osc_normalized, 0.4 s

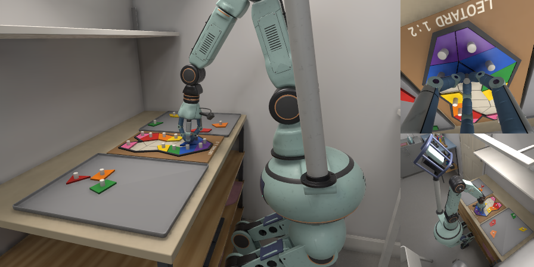R 328 -24 42, 13 -1 -99, 72 69 9, 8, tips 0 -13 146, 11 5 146, -10 5 146. Base. Camera -13 917 404, 28 -90 -33, -96 -28 -4

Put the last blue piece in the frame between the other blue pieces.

[-0.003, -0.005, -0.017, 0.000, 0.098, 0.002, 1.00, 0.000, 0.000, 0.000, 0.000, 0.000, 0.000, 0.000, 0.000, 0.000, 0.000, 0.000, 0.000]
